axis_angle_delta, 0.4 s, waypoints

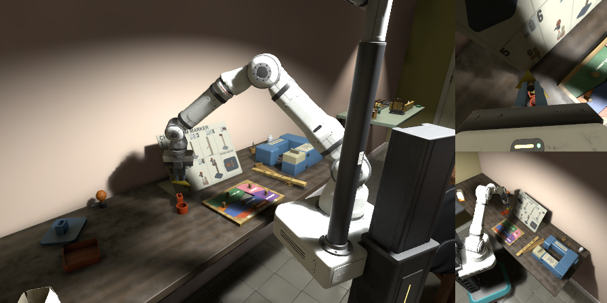R 473 449 116, 23 -8 -97, -34 -94 0, 13. Base. Camera -535 677 618, 86 -37 -36, -39 -92 1

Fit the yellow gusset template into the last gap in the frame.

position: -2.3 -7.9 -0.4; rotation: -0.01 0.00 -1.00 26.5; gripper: 0.8
base: 0.0 0.0 0.0
